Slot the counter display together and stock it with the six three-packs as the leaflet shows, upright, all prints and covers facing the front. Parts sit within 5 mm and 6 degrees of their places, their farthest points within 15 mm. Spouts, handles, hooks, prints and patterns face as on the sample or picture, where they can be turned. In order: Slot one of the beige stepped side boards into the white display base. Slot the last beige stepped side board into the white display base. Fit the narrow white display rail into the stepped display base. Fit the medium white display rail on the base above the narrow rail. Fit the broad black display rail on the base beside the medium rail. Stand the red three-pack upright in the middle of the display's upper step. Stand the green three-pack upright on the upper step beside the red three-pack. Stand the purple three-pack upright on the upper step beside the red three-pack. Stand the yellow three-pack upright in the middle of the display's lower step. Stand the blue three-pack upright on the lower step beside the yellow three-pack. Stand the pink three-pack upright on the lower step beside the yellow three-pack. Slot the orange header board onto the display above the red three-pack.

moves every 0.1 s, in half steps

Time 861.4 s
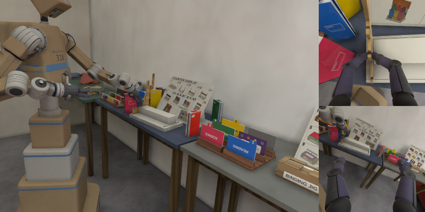C516 R432557501573520566568465435126t500426646i500574647e329557463 L474603632542578546571504430000t500505644i500490646e394553641

L495516503
L495518503
L494520505
L494520505499500503500
hold
hold
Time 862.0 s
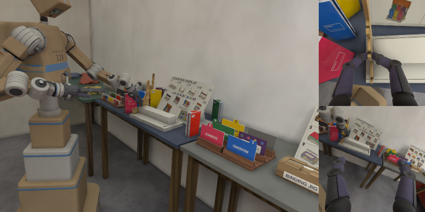C516 R432557501573520566568465435126t500426646i500574647e329557463 L474604632542578546571504430000t500505644i500490646e394553640

L494520505
hold
hold
hold
hold
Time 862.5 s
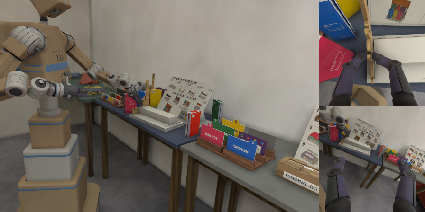C516 R432557501573520566568465435126t500426646i500574647e329557463 L474603631542578546571503430000t500505644i500490646e394553640

hold
hold
hold
hold
hold
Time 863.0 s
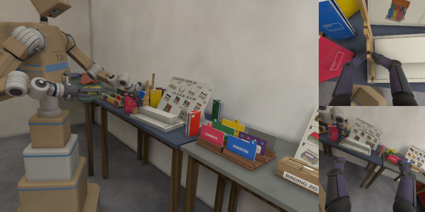C516 R432557501573520566568465435126t500426646i500574647e329557463 L474603631542578546571503430000t500505644i500490646e394553639

hold
L495510507t500479488i500532481
L494500505500500500500t500495498i500509497
L496500504t500501500i500499500
L496500504t500503500i500497500
Lt500506500i500495500
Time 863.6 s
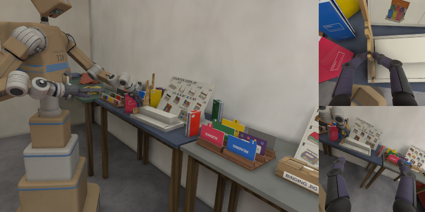C516 R432557501573520566568465435126t500426646i500574647e329557462 L474603631543578546571503429004t500508645i500488646e394553640

Lt500508500i500494500
Lt500508500i500497500
L496494500t500504500
L493478495t500501501
L487462488
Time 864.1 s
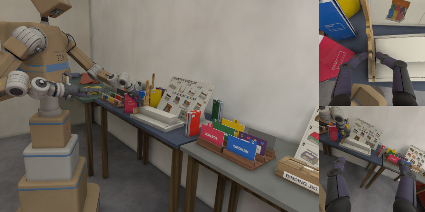C516 R432557501573520566568465435126t500426646i500574647e329557463 L473602631542578546571503429016t500517645i500484646e394553641

L484452486
L484446486t500506500i500494500
L494440487501502497500
L507434487504506494500
L527426491504514487500
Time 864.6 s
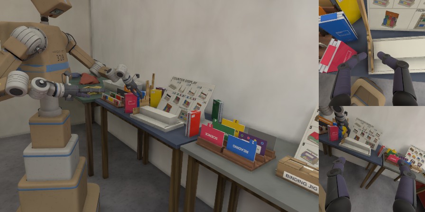C516 R432557501573520566568465435126t500426646i500574647e329557463 L472587627545576546569502428026t500522646i500479646e397548645

L541416493504518482500t500501500
L547412492505520479500
L547408492507522479500
L543412492508520480500
L538416492508518480500
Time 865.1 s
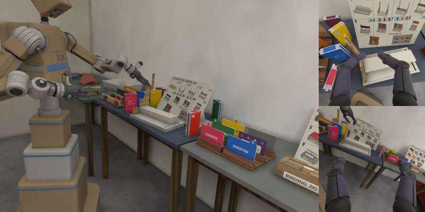C516 R432557501573520566568465435126t500426646i500574647e329557463 L485565624565564540555496416028t500523646i500478646e402541648

L530430492507514483500
L520448495504512487500
L508472498
hold
hold
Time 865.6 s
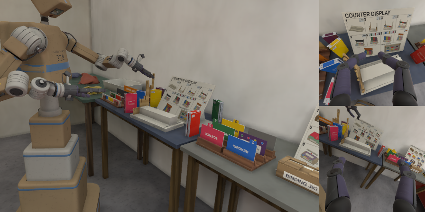C516 R432557501573520566568465435126t500426646i500574647e329557463 L490553622574557536547494412028t500523646i500478646e404537649

hold
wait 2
B503506496
B507517490
B512529482
B517538476
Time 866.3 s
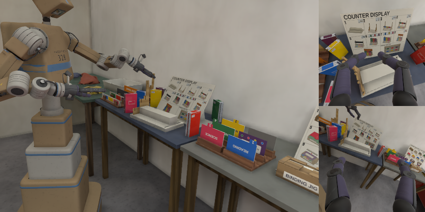C516 R432558505575520564566465434126t500426646i500574647e328558470 L493553624575557534545494411028t500523646i500478646e408538654

B522547471
B525554467
B527558463
B528560462
B527557464
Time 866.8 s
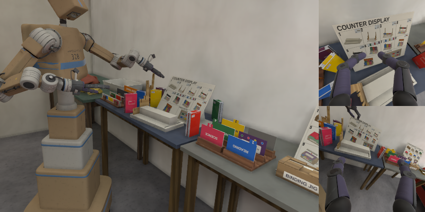C516 R434557525582520554557465426126t500426646i500574647e326557502 L510554636579557525534494406028t500523646i500478646e428537675

B526555466
B522549470
B517539476
B513530481
B509518488
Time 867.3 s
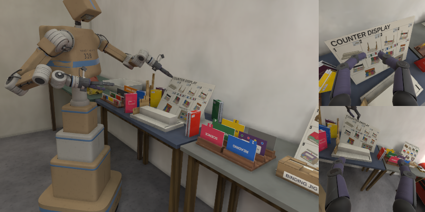C516 R437557541587520545549465421126t500426646i500574647e327557529 L524554644581557516524494403028t500523646i500478646e447537691

hold
L497496495
hold
hold
hold
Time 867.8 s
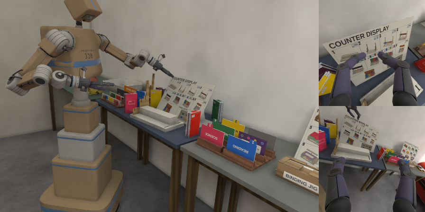C516 R437557541587520545549465420126t500426646i500574647e328557531 L525553643581557516523494403028t500523646i500478646e449537691

hold
hold
hold
L506492521504504496500
L518490545510510488500
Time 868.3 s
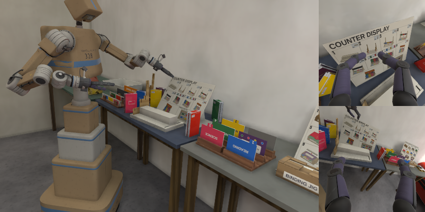C516 R437557541587520545549465420126t500426646i500574647e328557531 L526553645582556516522495403028t500523646i500478646e449537693

L528486569516516483500
L533482584521520479500
L533482593522522478500
L528484596522524478500
L523486600522524478500e454514601
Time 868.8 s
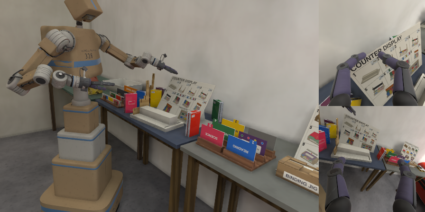C516 R437557541587520545549465420126t500426646i500574647e328557531 L534549665592538509505511401028t500523646i500478646e444540715

L518490607523526479500e445508606
L510494609521528485500e437498607
L501500614521532487500e433482607
L489506613519534493500e430462606
L477512610517532498500e431446599
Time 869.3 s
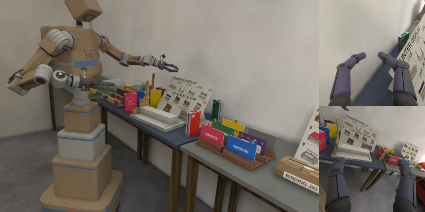C516 R437557542587520545549465420126t500426646i500574647e328557531 L536549694596525489482531407028t500523646i500478646e427537743

L464516607514530502500e434436587
L457516606512528505500
L452512600508526507500
L445510601507524510500
L438506596505522511500
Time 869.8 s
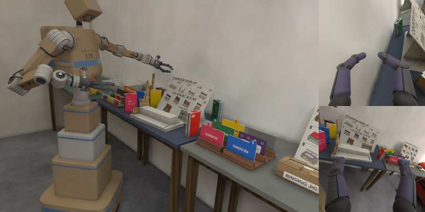C516 R437557542587520545549465420126t500426646i500574647e328557531 L525553721590532469458538418028t500523646i500478646e410520762

L435506589504520512500
L428508583500520513500
L423516574496520515500
L419530561496520518500
L412544548494518519500
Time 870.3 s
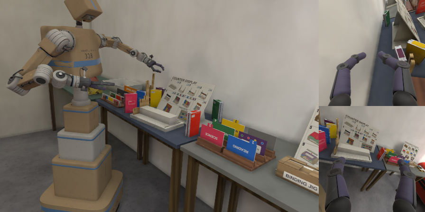C516 R437557542587520545549465420126t500426646i500574647e328557531 L505558742578543454440531427028t500523646i500478646e399502767

L411556536492516520500
L413562528492516520500
L416564524492514520500
L415564522493512521500
L417564521493512521500
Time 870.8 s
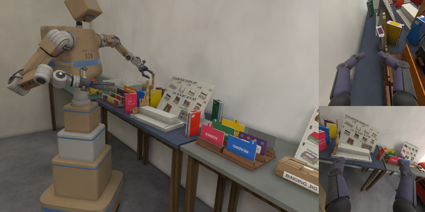C516 R437557542587520545549465420126t500426646i500574647e328558531 L482575751562552442426514434028t500523646i500478646e397501768

L420560520493510521500
L436546514496508518500
L453530508497504513500
L475514504498502505500
hold
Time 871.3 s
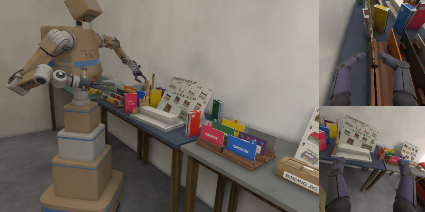C516 R437557542587520545549465420126t500426646i500574647e328557531 L467587754551557436422501438028t500523646i500478646e397505768

hold
hold
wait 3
L500496496
L499496494
hold
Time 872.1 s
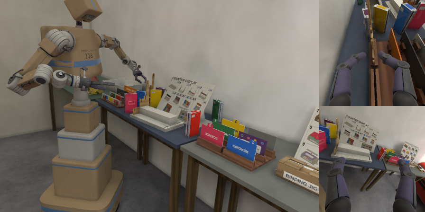C516 R437557542587520545549465420126t500426646i500574647e328557531 L468587754551557436422500438028t500523646i500478646e397505768

hold
hold
L508510485
L520524468
L530534456499500503500
